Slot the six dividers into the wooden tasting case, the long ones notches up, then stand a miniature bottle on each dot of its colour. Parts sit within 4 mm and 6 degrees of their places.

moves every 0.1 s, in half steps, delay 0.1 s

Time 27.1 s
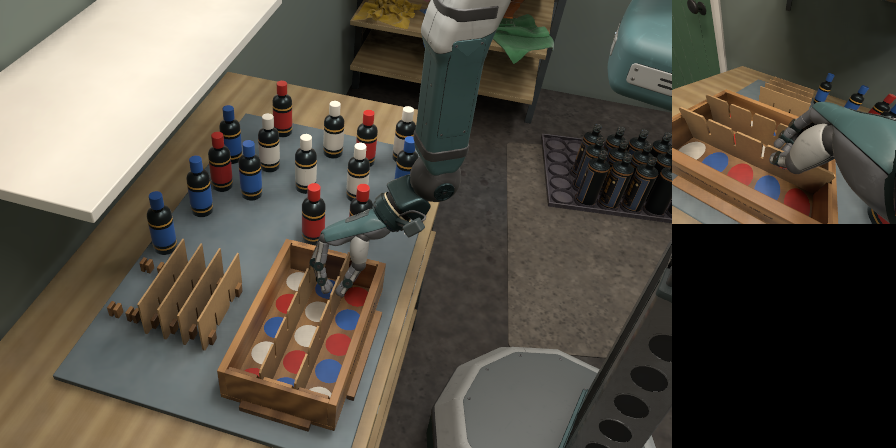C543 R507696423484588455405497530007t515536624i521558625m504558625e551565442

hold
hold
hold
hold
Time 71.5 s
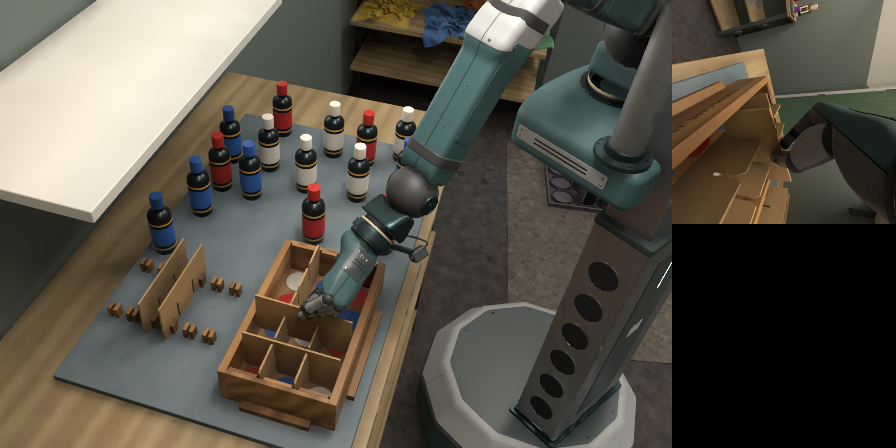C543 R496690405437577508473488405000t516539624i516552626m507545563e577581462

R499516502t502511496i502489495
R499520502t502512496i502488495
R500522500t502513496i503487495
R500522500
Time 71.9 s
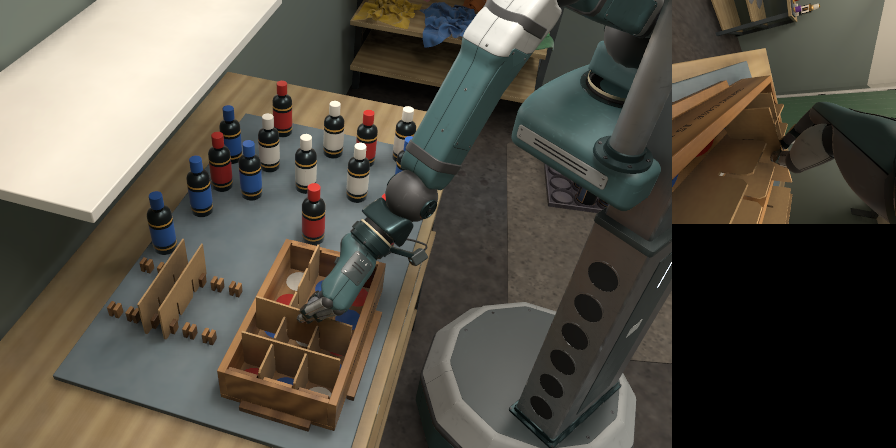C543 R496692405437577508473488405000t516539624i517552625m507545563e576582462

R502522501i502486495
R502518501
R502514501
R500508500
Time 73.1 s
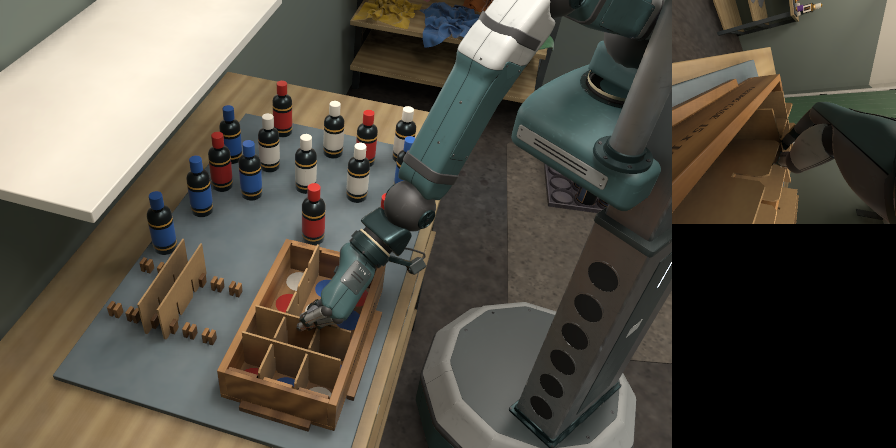C543 R496697405437577508473488405000t515537624i516553626m507545563e575585460

Rt501495500i499513500
Rt501500500i500503498m499501505
Rt500502500i500497499m499501504
R500498500
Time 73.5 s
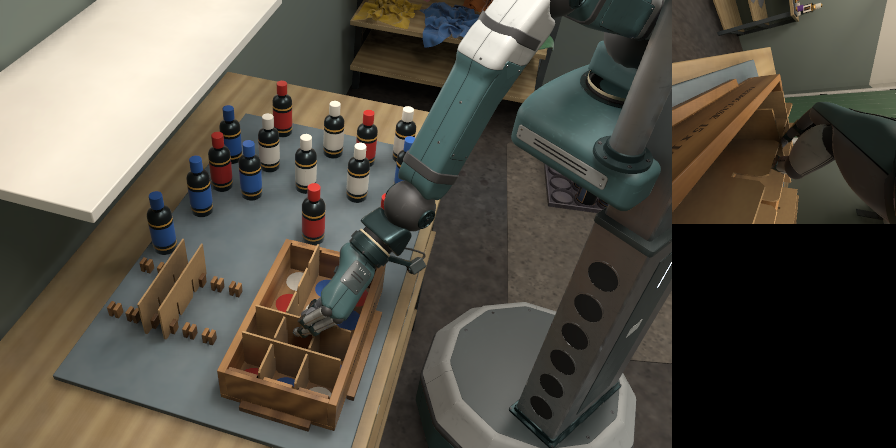C543 R496697405437577508473488405009t515530624i515565626m507544568e575585460

R500484500m500500502
R499470502m500500502
R492464505493508495500
R479466509485516488500
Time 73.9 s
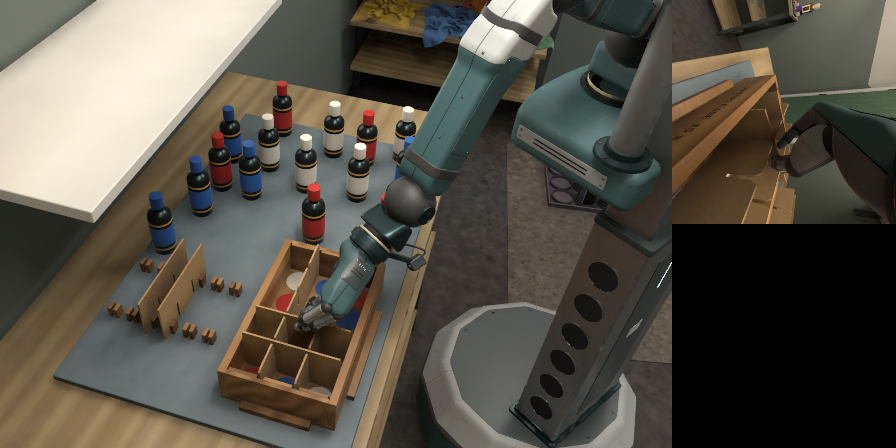C543 R496694405437577508473488405006t515532624i515562626m506544572e575583461

R469472514481522484500m500499501
R468478516479524483500
R468484516477526482500
R466486517477526482500
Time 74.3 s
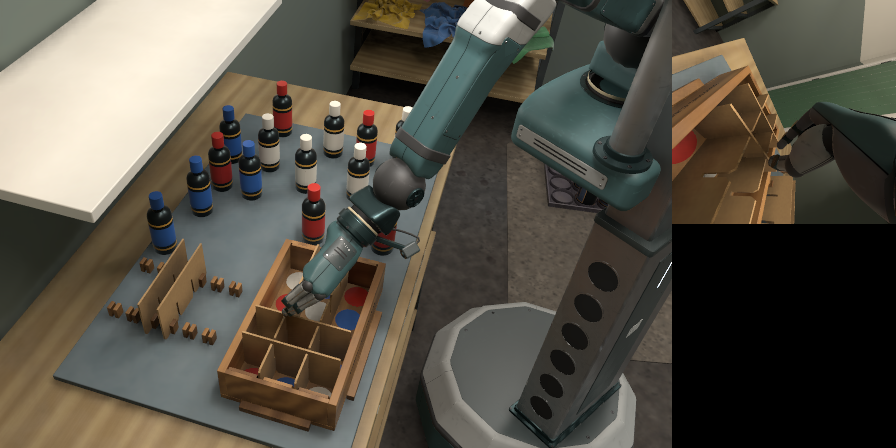C543 R491688408446584506458480412005t515532624i515561626m506544574e575580464

R466490517477526482500
R465492519479526483500
R465494519479526483500
R465494519478526485500
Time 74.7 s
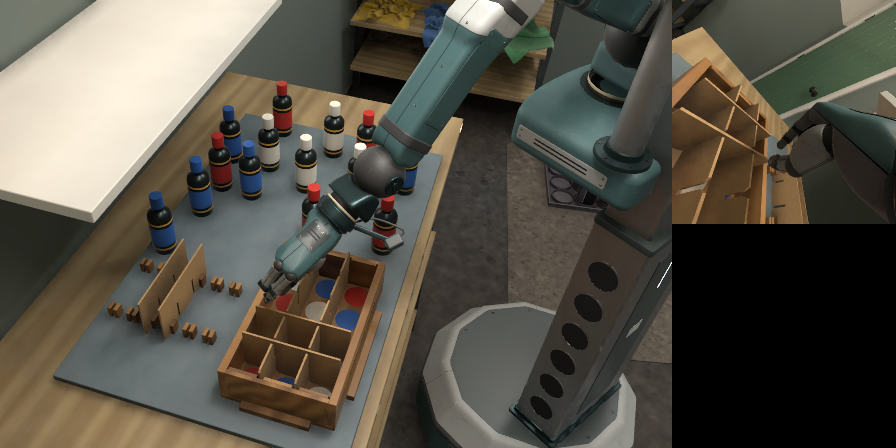C543 R484686411458591501439472425005t515532624i515561626m506543574e573581467

R465496519476526484500
R467498519476526484500
R464500520477526487500
R464500520477526487500
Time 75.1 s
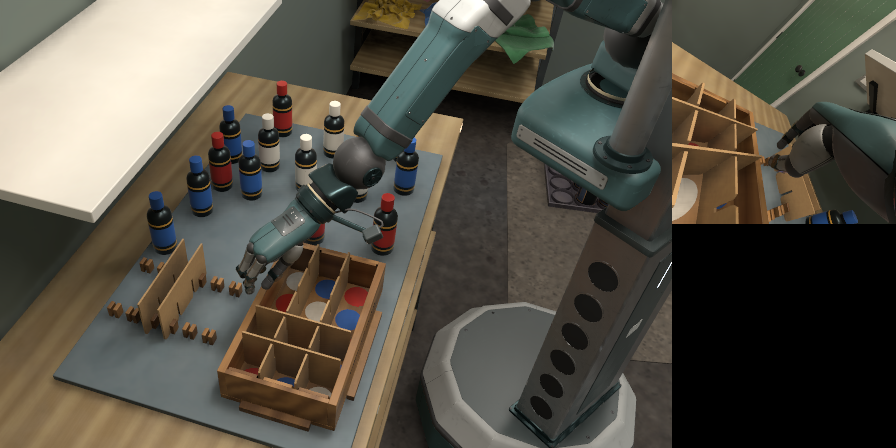C543 R478685414468595492423469444005t515532624i515561626m506543574e570583469

R464504520475526486500
R464504520475526486500
R464504520477526487500
R464506520477526487500
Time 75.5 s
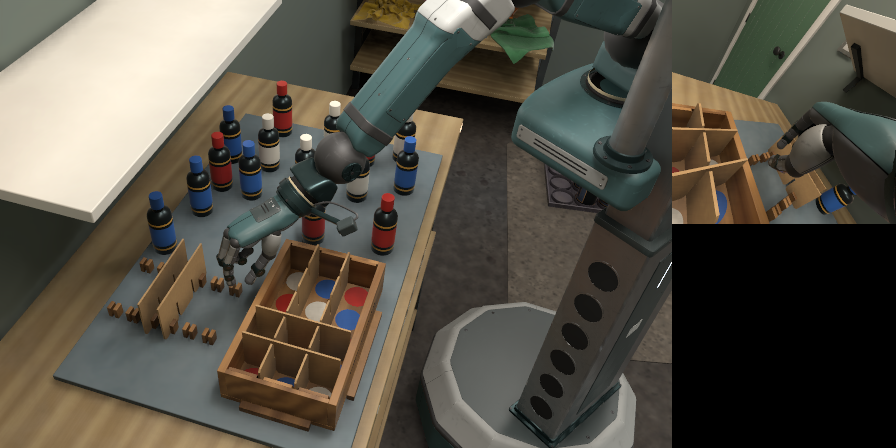C543 R470686418475595480411470465005t515532624i515561626m506543574e566587472

R463506522475526486500
R464506520475526486500
R464506520476526489500
R465506523476526489500
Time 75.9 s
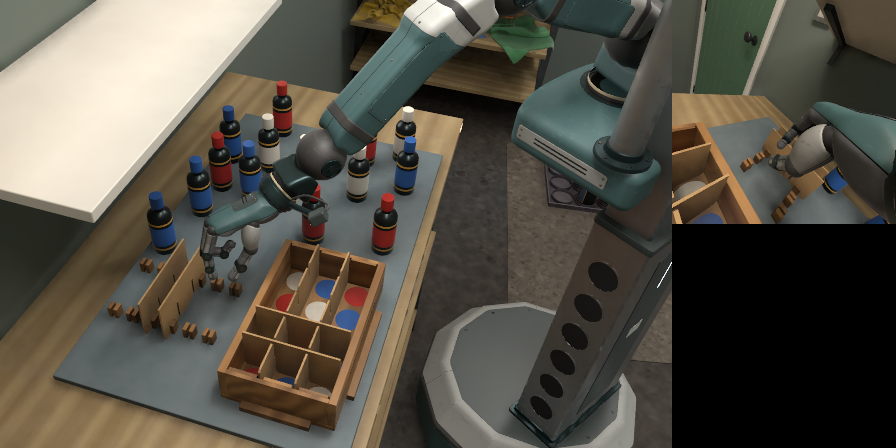C543 R463687421480593468404475487005t515532624i515561626m506543574e563592474

R465508523475526488500
R463508522475526488500
R463508522475526488500
R466506521475526488500
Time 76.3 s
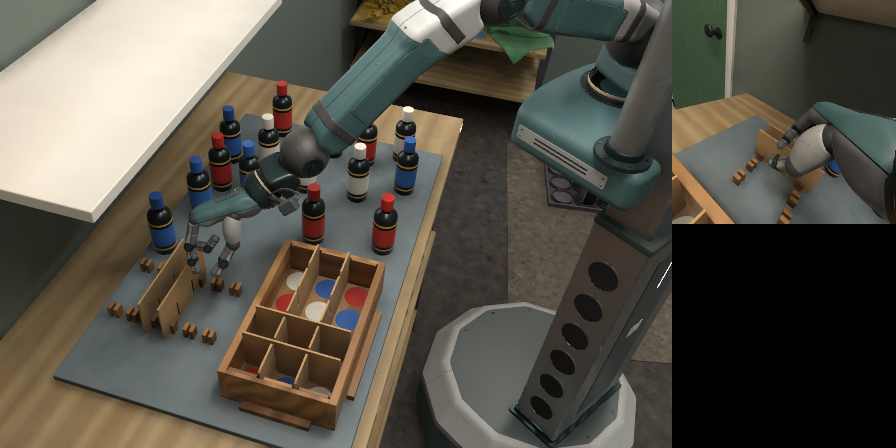C543 R456689425481587455402483510005t515532624i515561626m506543574e560597476

R466506521476526491500
R466508521476524491500
R472512517481520493500
R480514512485514494500
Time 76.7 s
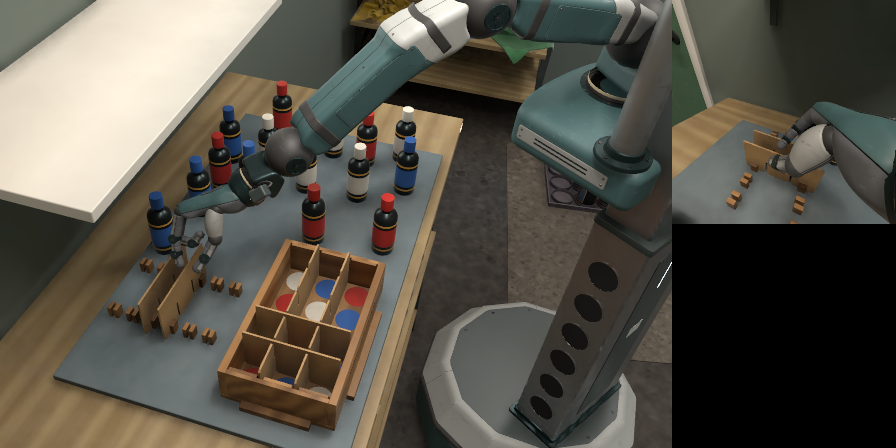C543 R448690429478580443405495529005t515532624i515561626m506543574e557603478

R491514507493508497500
R496514505
R499508504
hold
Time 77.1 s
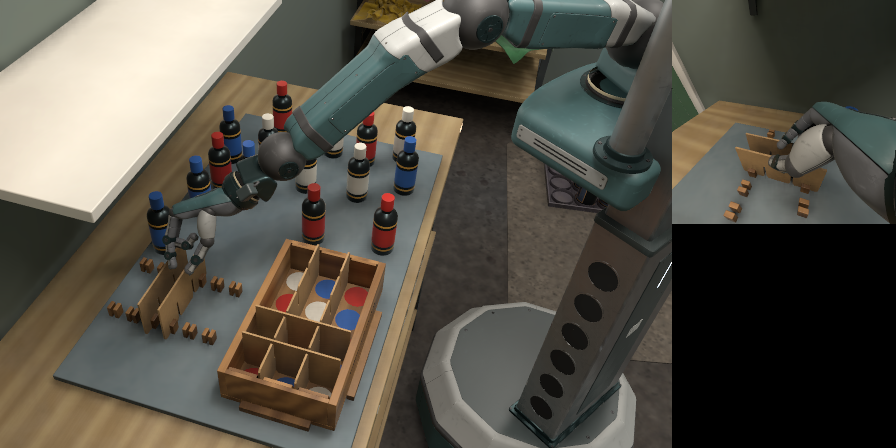C543 R446693430477576440407500536005t515532624i515561626m506543574e556607478

R502500501
hold
hold
hold
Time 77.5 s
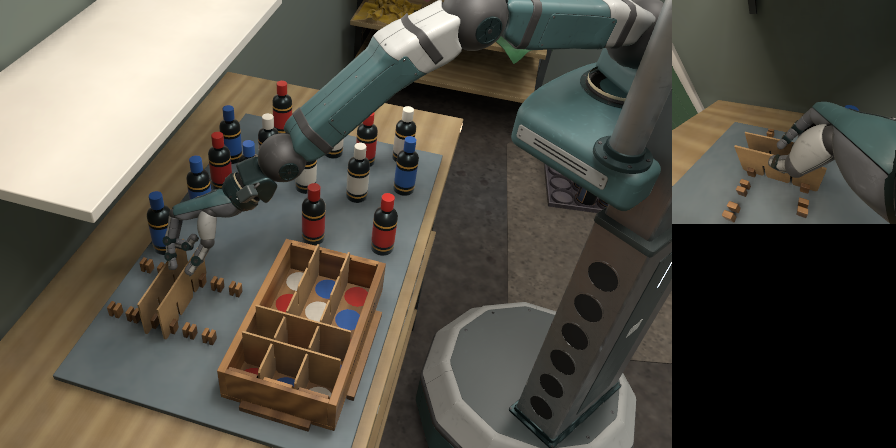C543 R446693430476576440407500536005t515532624i515561626m506543574e556607478

hold
R500510500501500498500
R503520499501500496500
R503528499
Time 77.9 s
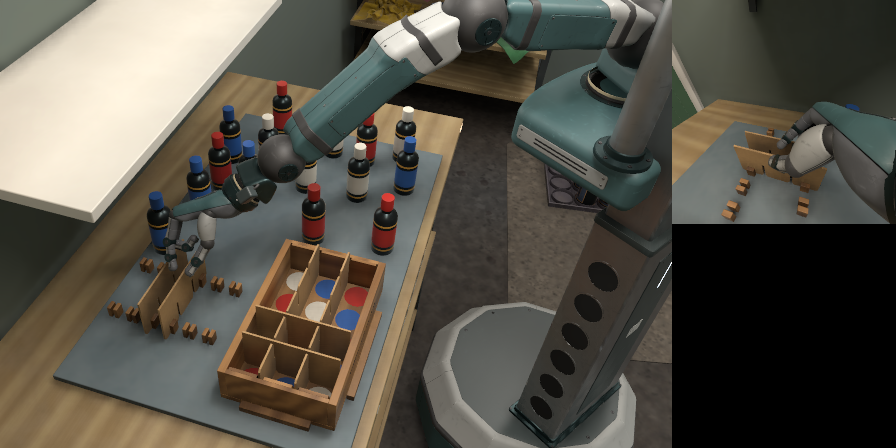C543 R446695430477577440407500536005t515532624i515561626m506543574e555608478

R500524500
R500516500
hold
hold
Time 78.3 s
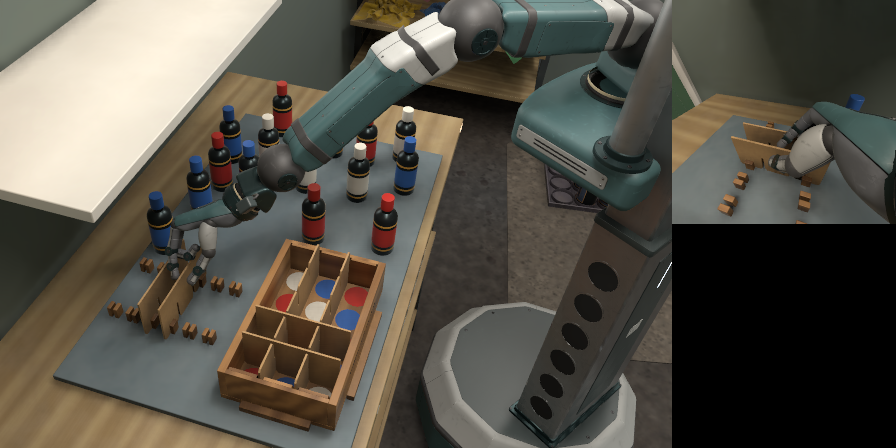C543 R446699430478577440407501536005t515532624i515561626m506543574e555612478

Rt500505500i501494500
hold
Rt500505500i501493500
Rt500505500i501493499
Rt500504500
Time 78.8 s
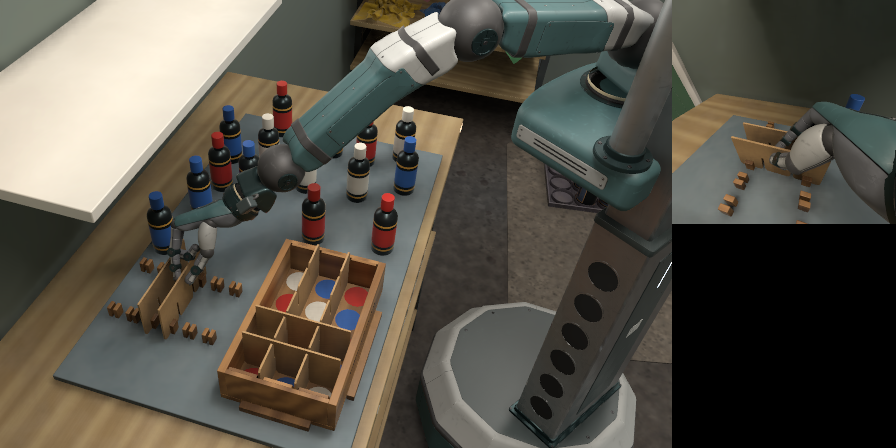C543 R446699430478577440407501536000t515536624i516556626m506543574e555612478

Rt500504500i500497500
Rt500503499i500496499
Rt500507497i501492497m500500497
Ri502490497
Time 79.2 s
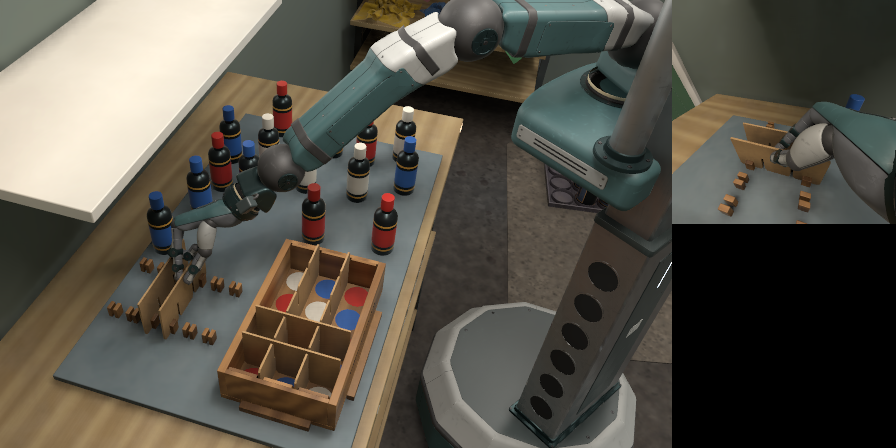C543 R446699430478577440407501536000t515539625i516554626m506543574e555612478

R499500502t501509497i502490497m500500497
Rm500500497
Rm500500497
Ri501492497m500500497
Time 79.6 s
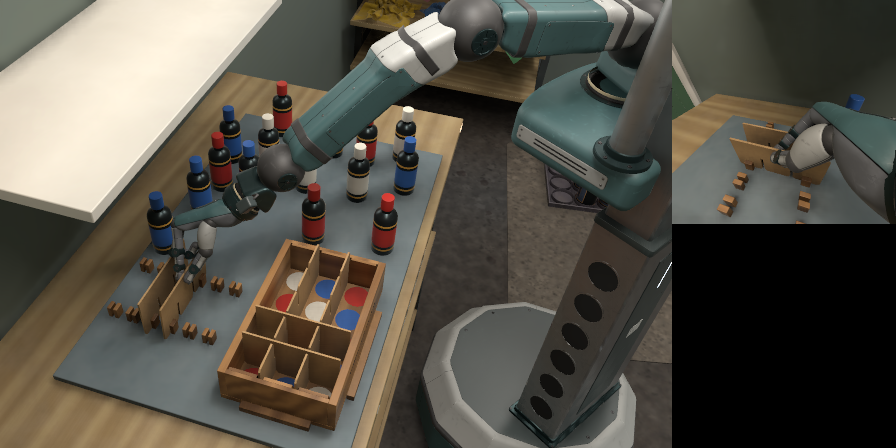C543 R446699430478577440407501536000t515538624i517551626m506543570e555612478

hold
Rm500500497
hold
R500500500i501494498m500500497
R500498500
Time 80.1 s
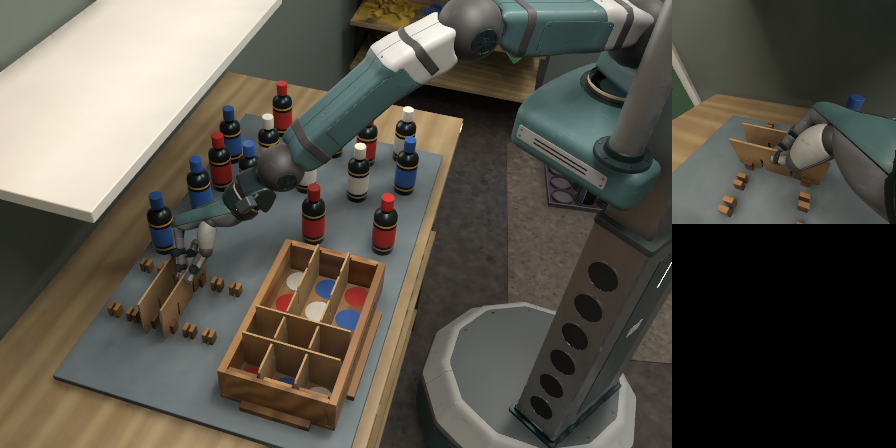C543 R446699430478577440407501536000t515537625i517550625m506543566e555612478

R500486500m500501498
R500470500
R509458499504496501500
R520450497510490502500
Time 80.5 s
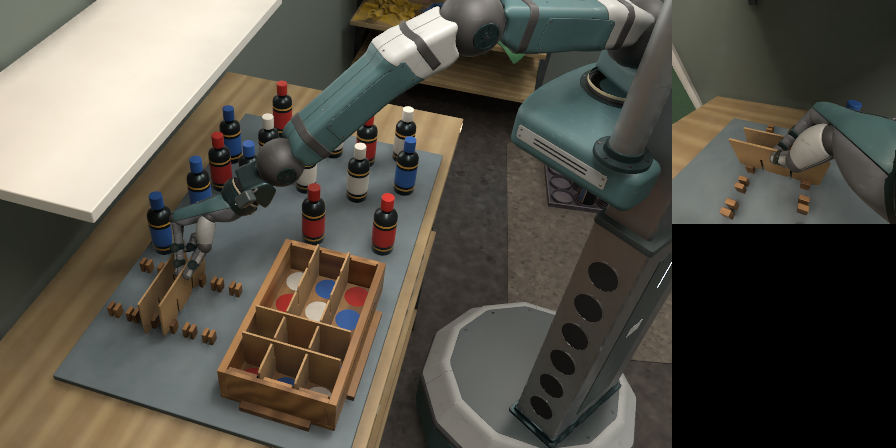C543 R446695430478577440407501536000t515537625i517550625m506544563e555610478

R536442495516484502500
R548438493523478502500
R555436491527474502500
R556436487527472502500
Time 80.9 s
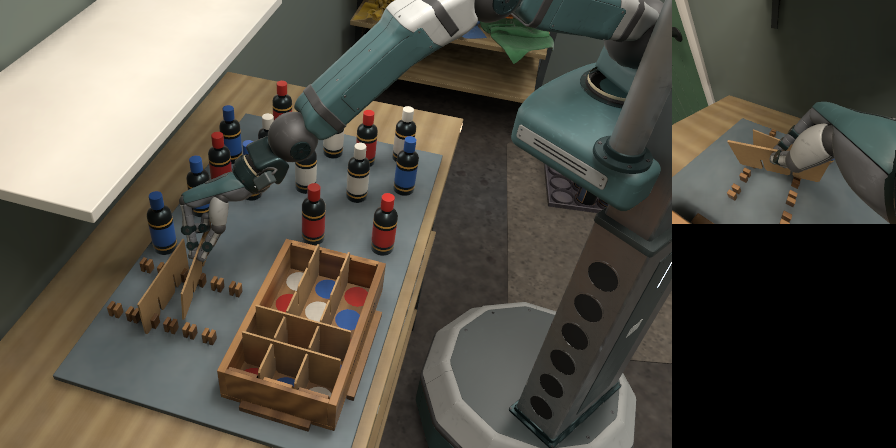C543 R454684430483584449403495523000t515537625i517550625m506544563e559596478

R556438487527472502500
R557438490526472504500
R557438490526472504500
R556438487525472503500
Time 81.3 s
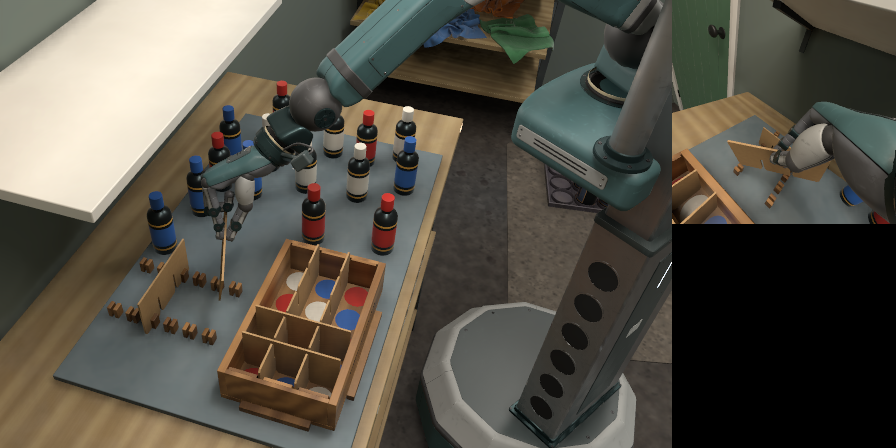C543 R464672428489592461401490505000t515537625i517550625m506544563e567581479

R556446489525472501500
R556456489525470503500
R556468489525470503500t502511497i500495498m500501499
R554480489525470503500
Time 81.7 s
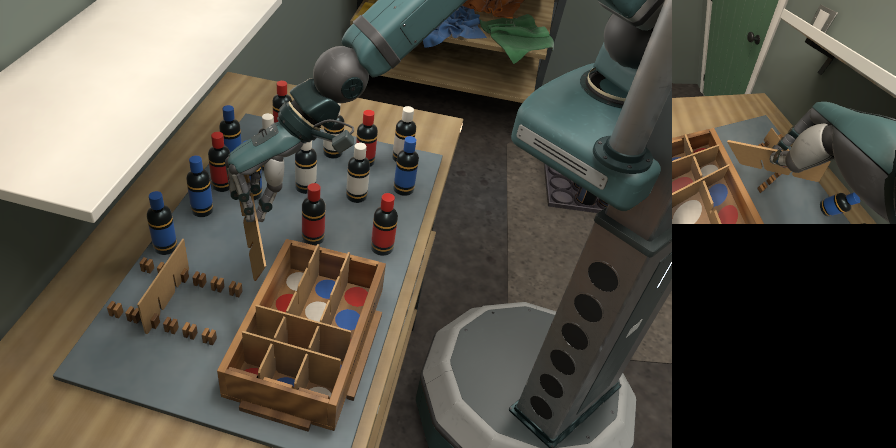C543 R477661427493597478403488479000t515537625i517550625m506545563e576569479

R553494490525470503500
R553506490522470504500
R553518490522470504500
R549526489520470503500
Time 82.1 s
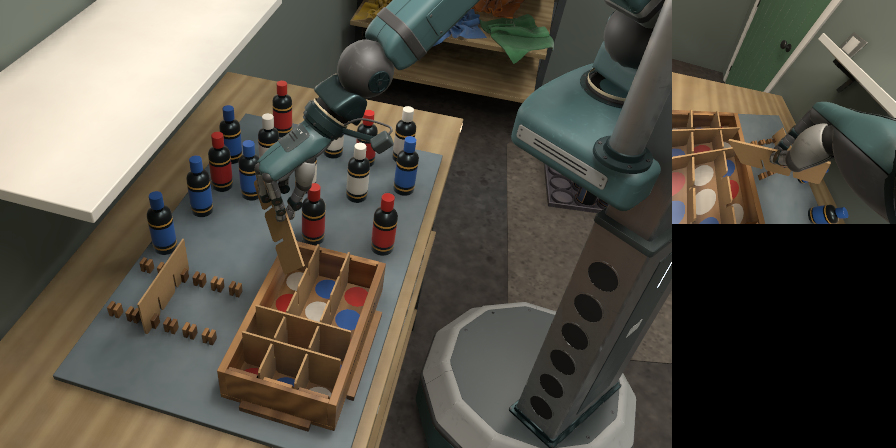C543 R488660426493600494410491457000t515537625i517550625m506545562e582564479

R542532492516476502500
R532530495512482502500
R519522496508488501500
R510516497
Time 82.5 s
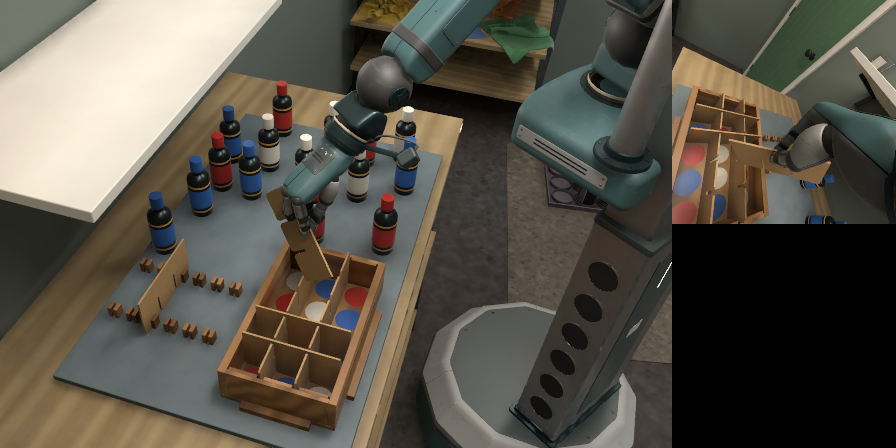C543 R496666425491600503418495443000t515537625i517550625m506545562e584563478

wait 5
R500500500
hold
hold
R500512500503498499500
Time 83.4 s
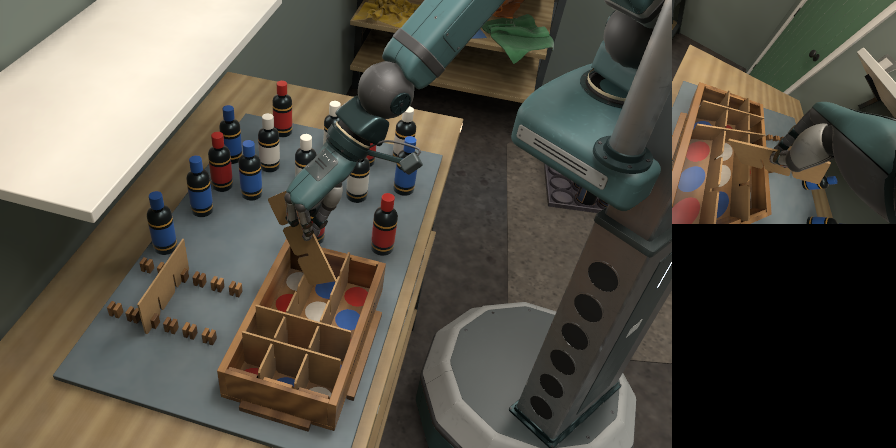C543 R497668424491600505419496441000t515537625i517550625m506545562e583563477

R498522499505496498500
R496522500507494498500
R492514503507490503500
R489506511510486508500
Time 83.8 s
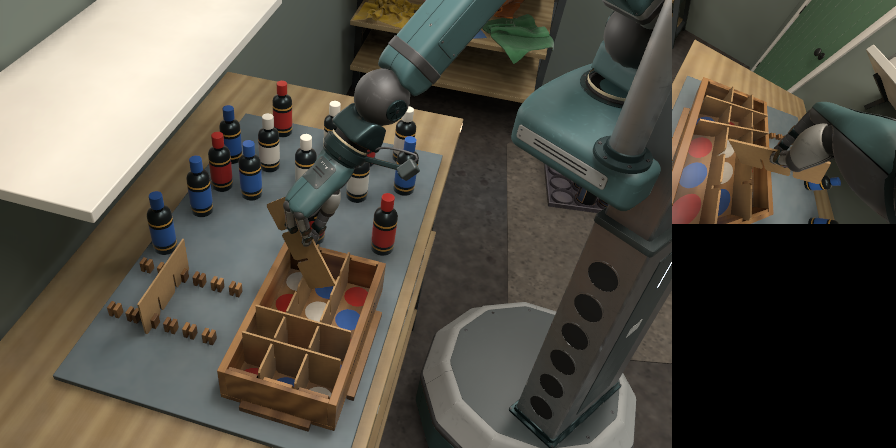C543 R496671424492599507421498439000t515537625i517550625m506545562e582565476

R483502517512482513500
R478502517513480516500
R478506517514478518500
R477508515514478518500
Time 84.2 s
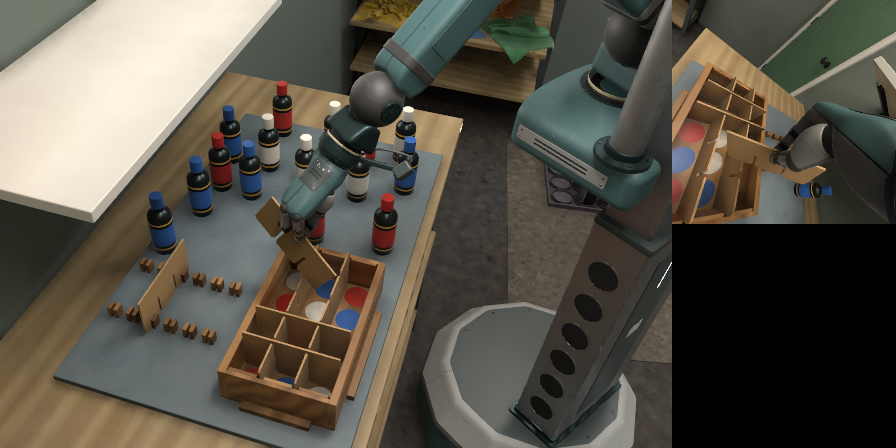C543 R493672427483598514429498430000t515537625i517550625m506545562e580567476

R475510514514480520500
R473514513512482520500
R473518513511482521500
R472520511511484521500
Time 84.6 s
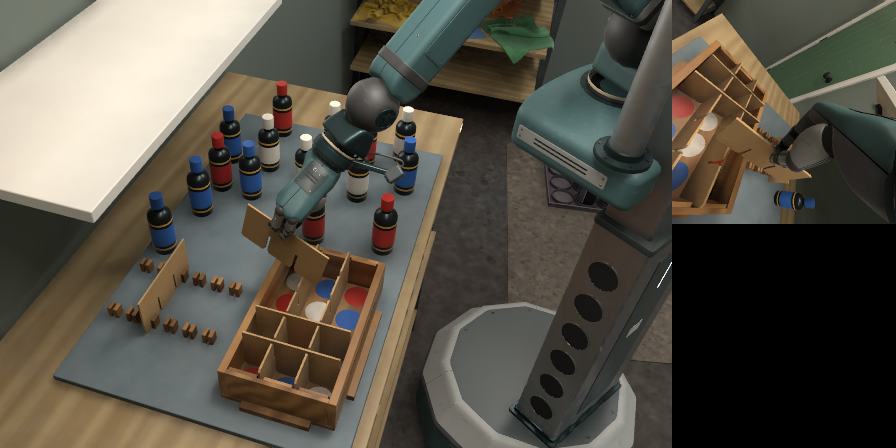C543 R487674431467592520441496420000t515537625i517550625m506545562e578569477

R474522507511484521500
R477518504508488518500
R486512503506492513500
R493490502
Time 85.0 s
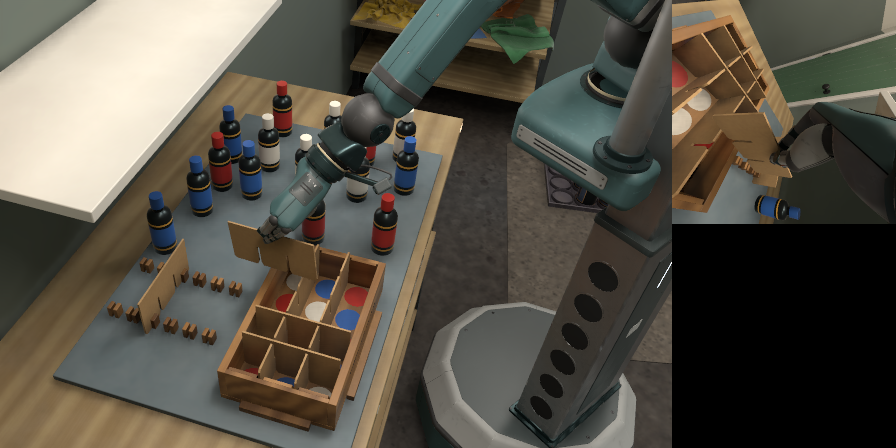C543 R481678432452585522450495413000t515537625i517550625m506545562e575572476

R503472499501498503500
R523470485499496502500
R544480470497494501500
R559492458498492499500
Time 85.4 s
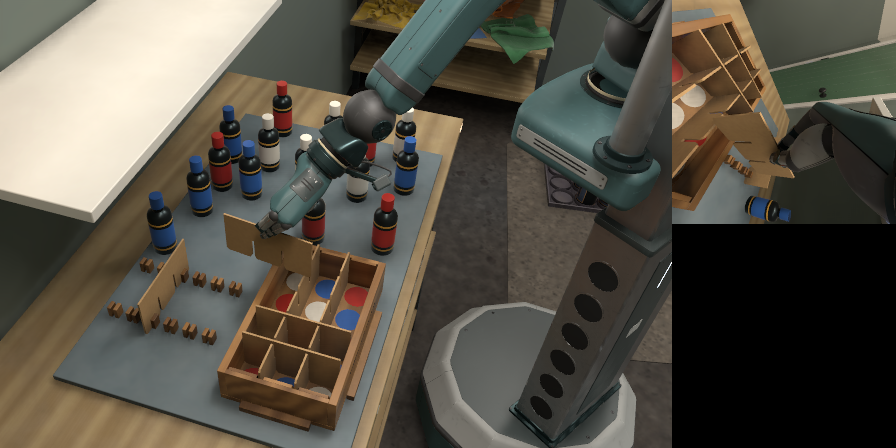C543 R482674431449583522453494412000t516537625i517550625m506545562e576570476

R564502456499490497500
R562506457498490499500
R553506463498492499500
R536504473498494499500
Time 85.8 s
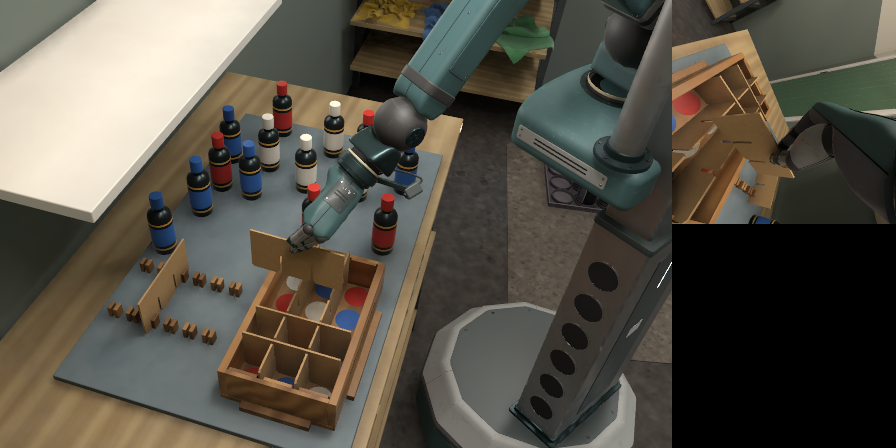C543 R492674423448584518458493409000t516537625i517550625m506545562e582567474

R521502485
R509500493
hold
hold
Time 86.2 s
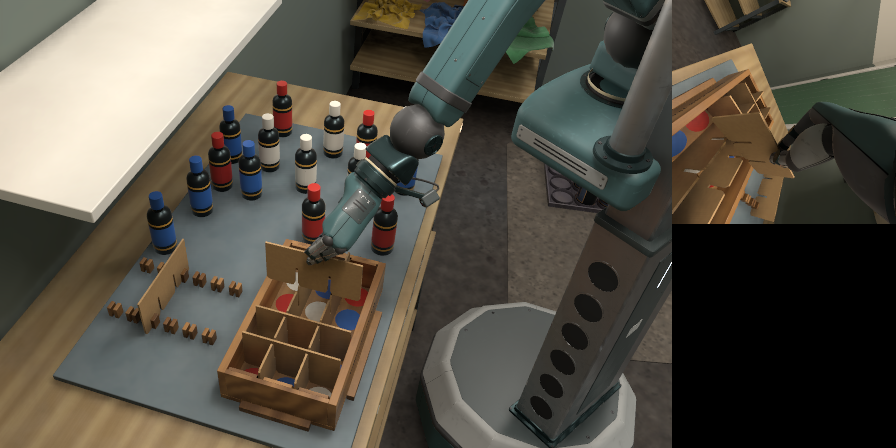C543 R499675419448584515462492408000t516537625i517550625m506545562e584566472

hold
hold
R500500500500500500500
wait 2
R503502499
R504506500497500501500
R504508500
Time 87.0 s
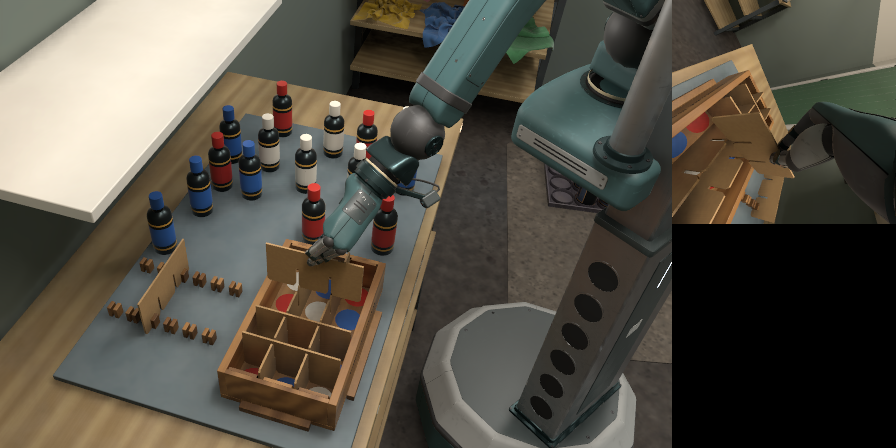C543 R499675418448584514462492408000t516537625i517550625m506545562e584566472

R502508501
R500512500
R500516500
R500518500
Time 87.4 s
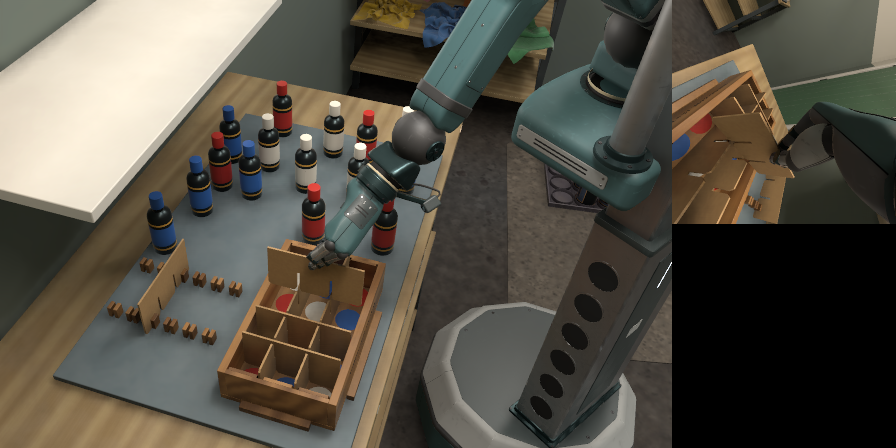C543 R500677418447584514462491408000t516537625i517550625m506545562e583567471

R500518500
R500518500
R502522501
R502524501
